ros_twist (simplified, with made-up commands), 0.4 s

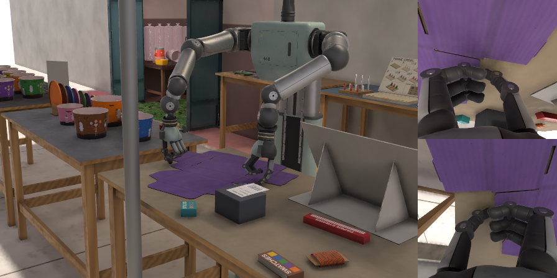R 671 -182 17, 0 0 -100, -1 100 0, 0, tips 0 1 144, 23 11 108, 0 12 108, -23 11 108. L 653 241 18, 20 3 -98, -16 99 0, 0, tips 0 -1 145, 23 -11 108, 0 -11 108, -23 -11 108. Base. Camera 2153 1113 625, -78 -58 -25, -60 80 1

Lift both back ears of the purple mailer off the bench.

right_twist: {linear: {x: -0.001, y: 0.013, z: 0.000}, angular: {x: 0.00, y: 0.00, z: 0.00}}
right_gripper: {position: 0.000}
right_thumb: {thumb_x: 0.000, thumb_y: 0.000, thumb_z: 0.000}
right_index: {index_x: 0.000, index_y: 0.000, index_z: 0.000}
right_middle: {middle_x: 0.000, middle_y: 0.000, middle_z: 0.000}
right_ring: {ring_x: 0.000, ring_y: 0.000, ring_z: 0.000}
left_twist: {linear: {x: -0.001, y: -0.012, z: 0.001}, angular: {x: 0.00, y: 0.00, z: 0.00}}
left_gripper: {position: 0.000}
left_thumb: {thumb_x: 0.000, thumb_y: 0.003, thumb_z: 0.000}
left_index: {index_x: 0.000, index_y: 0.000, index_z: 0.000}
left_middle: {middle_x: 0.000, middle_y: 0.000, middle_z: 0.000}
left_ring: {ring_x: 0.000, ring_y: 0.000, ring_z: 0.000}
cmd_vel: {linear: {x: 0.000, y: 0.000}, angular: {z: 0.000}}
